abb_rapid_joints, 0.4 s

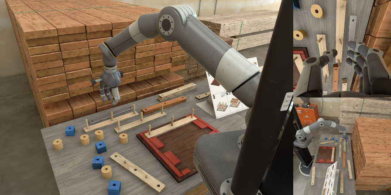R joints -32 55 1 65 -21 62 -2, 686 391 149, 13 4 -99, 93 35 14, 28, tips 0 -26 176, 30 25 178, 0 25 178, -30 24 178. Torso joints 855. Base. Camera -314 426 701, 85 -19 -48, -22 -98 0
MoveAbsJ [-32.0,54.7,1.5,64.5,-21.2,62.4,-2.1], vmax, fine, tool0;
g_MoveTo 28.1;
Set_thumb [0.0,-26.4,175.5];
Set_index [30.3,24.7,177.9];
Set_middle [0.0,25.0,177.9];
Set_ring [-30.3,24.3,178.0];
Set_torso [854.6];
Set_base [0.0,0.0,0.0];

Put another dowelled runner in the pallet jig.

MoveAbsJ [-31.9,57.4,1.8,63.7,-20.3,59.5,-1.0], vmax, fine, tool0;
g_MoveTo 28.3;
Set_thumb [0.0,-25.9,175.8];
Set_index [30.3,24.8,177.8];
Set_middle [0.0,24.8,177.8];
Set_ring [-30.3,23.7,178.3];
